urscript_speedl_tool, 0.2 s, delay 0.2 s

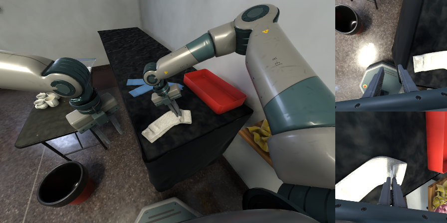R 57 468 437, 45 89 2, 89 -45 3, 5. L -209 402 259, 5 100 6, 68 -8 73, 43. Base. Head -14 46. Camera 523, 0 72 70, 100 0 0

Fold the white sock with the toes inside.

speedl(in_tool([-0.001, -0.006, 0.005, 0.00, 0.00, 0.00]), a=5) # right
rq_move(241) # right
speedl(in_tool([0.000, 0.000, 0.000, 0.00, 0.00, 0.00]), a=5) # left
rq_move(169) # left
set_base([0.000, 0.000, 0.00])
set_head([0.00, 0.00])
